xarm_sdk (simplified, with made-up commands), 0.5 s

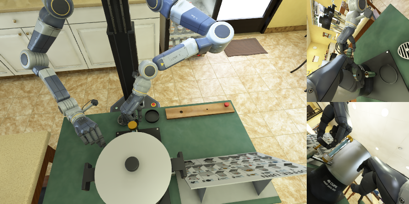R 570 -81 186, 68 41 -61, 40 50 77, 27, tips 15 18 124, 15 76 125, 6 43 74, -10 40 66, -22 39 60. L 483 54 193, 39 16 -91, -39 92 0, 19, tips 15 -24 124, 15 -70 125, 7 -45 66, -10 -41 58, -21 -41 53. Base. Camera 830 113 807, -59 4 -81, 10 100 -2
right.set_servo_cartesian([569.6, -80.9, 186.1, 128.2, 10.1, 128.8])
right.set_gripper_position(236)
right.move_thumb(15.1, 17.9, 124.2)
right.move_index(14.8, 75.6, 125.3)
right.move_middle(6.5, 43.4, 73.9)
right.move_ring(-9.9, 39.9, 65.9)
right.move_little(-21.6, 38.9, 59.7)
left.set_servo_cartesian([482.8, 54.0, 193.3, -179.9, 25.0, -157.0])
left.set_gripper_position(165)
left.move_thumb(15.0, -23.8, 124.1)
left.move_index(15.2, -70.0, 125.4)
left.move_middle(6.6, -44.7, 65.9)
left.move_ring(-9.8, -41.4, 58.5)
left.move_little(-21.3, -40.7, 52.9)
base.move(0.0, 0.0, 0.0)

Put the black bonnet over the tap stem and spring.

right.set_servo_cartesian([569.5, -80.7, 186.2, 128.2, 10.1, 128.8])
right.set_gripper_position(235)
right.move_thumb(14.9, 17.4, 124.2)
right.move_index(14.6, 76.0, 125.2)
right.move_middle(6.5, 43.4, 73.2)
right.move_ring(-10.0, 39.9, 65.7)
right.move_little(-21.7, 39.7, 58.9)
left.set_servo_cartesian([483.2, 54.0, 185.8, -179.9, 25.1, -157.0])
left.set_gripper_position(32)
left.move_thumb(15.4, -29.1, 123.2)
left.move_index(16.0, -64.5, 124.4)
left.move_middle(6.6, -44.8, 65.4)
left.move_ring(-9.9, -41.7, 58.3)
left.move_little(-20.9, -40.8, 52.6)
base.move(-0.1, 0.0, 0.0)
